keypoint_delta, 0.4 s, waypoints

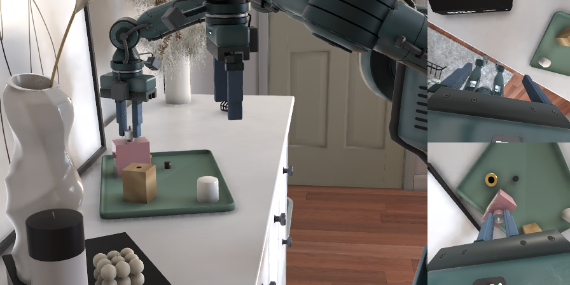R -186 405 1471, -1 100 1, 92 1 -38, 23. L 17 250 1061, 0 100 0, -16 0 99, 110. Base. Camera 1467, 0 28 96, 100 2 0

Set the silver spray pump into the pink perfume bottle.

R501500501486500505512500494 L500500500 B500500500
